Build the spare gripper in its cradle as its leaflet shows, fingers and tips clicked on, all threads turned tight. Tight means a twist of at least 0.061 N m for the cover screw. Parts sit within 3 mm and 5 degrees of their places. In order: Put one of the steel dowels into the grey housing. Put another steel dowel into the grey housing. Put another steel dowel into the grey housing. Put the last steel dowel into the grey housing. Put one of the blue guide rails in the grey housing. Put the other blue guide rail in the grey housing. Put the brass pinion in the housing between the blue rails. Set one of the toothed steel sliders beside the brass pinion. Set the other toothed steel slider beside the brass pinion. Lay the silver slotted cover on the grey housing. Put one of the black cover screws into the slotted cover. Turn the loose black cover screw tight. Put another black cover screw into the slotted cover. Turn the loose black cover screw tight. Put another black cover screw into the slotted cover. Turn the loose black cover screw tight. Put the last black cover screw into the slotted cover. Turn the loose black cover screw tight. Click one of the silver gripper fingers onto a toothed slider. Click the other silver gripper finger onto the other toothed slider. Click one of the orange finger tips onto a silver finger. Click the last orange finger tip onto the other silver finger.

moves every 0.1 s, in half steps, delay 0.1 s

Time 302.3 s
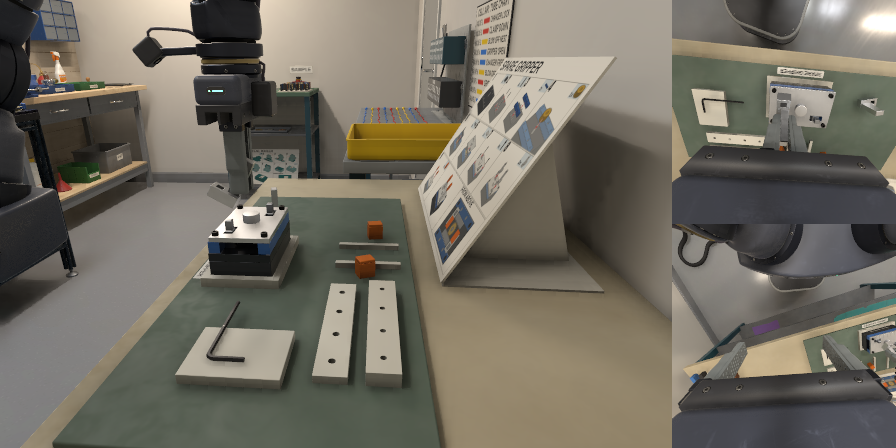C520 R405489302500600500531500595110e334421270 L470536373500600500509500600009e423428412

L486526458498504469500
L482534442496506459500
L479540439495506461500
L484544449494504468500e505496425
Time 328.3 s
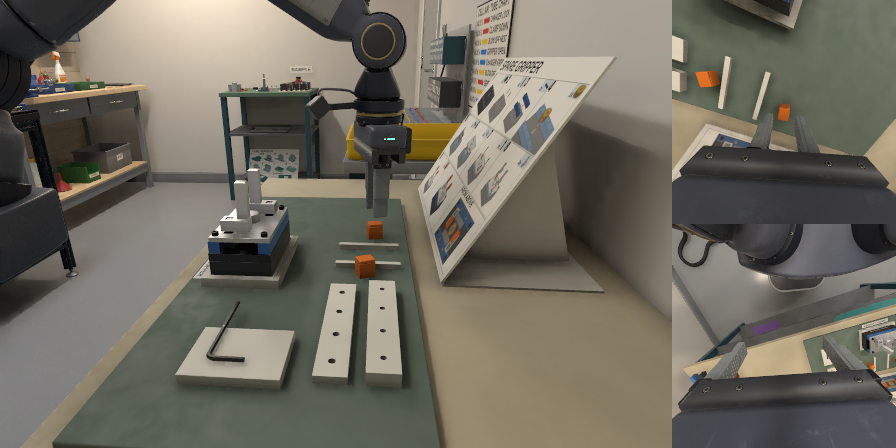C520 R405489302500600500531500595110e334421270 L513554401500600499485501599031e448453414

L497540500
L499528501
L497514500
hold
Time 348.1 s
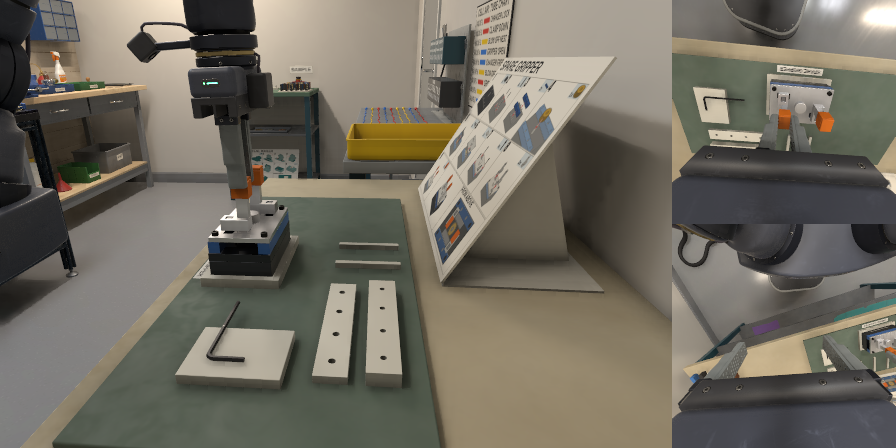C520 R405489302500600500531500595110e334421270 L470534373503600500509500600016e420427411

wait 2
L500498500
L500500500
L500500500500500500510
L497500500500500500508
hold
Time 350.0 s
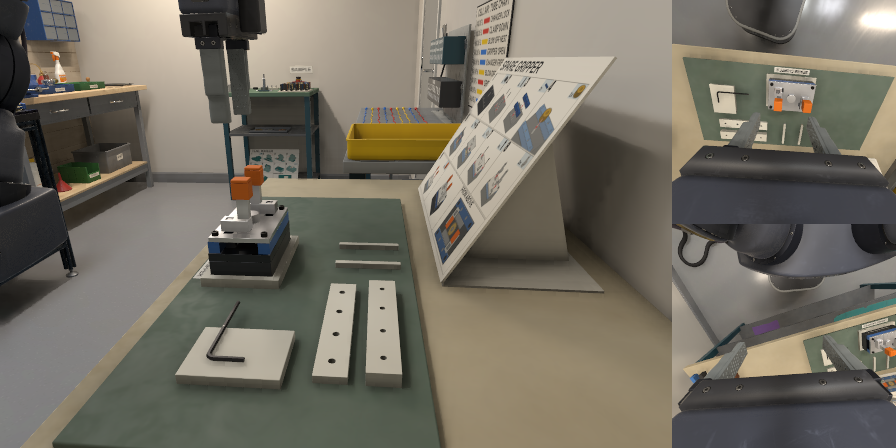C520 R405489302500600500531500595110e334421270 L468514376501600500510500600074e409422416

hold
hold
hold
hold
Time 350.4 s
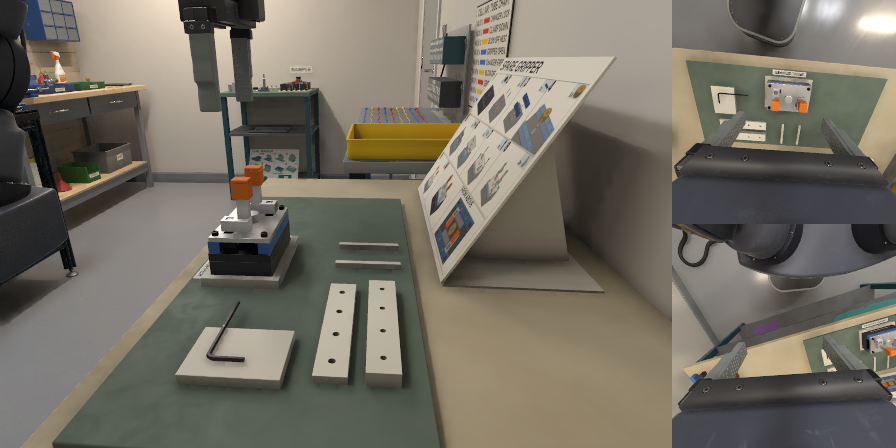C520 R405489302500600500531500595110e335421270 L468512378500600500510500600110e407422417

hold
hold
hold
hold
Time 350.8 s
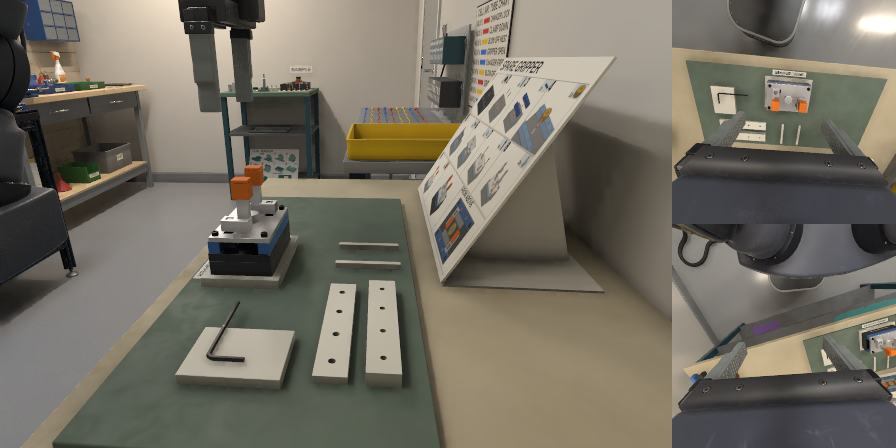C520 R405489302500600500531500595110e334421270 L468512378500600500510500600110e408422417

hold
hold
hold
hold
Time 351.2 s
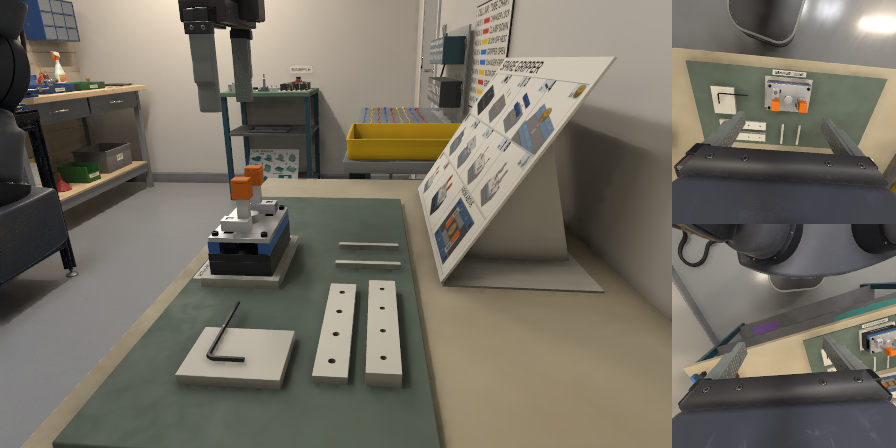C520 R405489302500600500531500595110e334421270 L468512378500600500510500600110e408422417

done
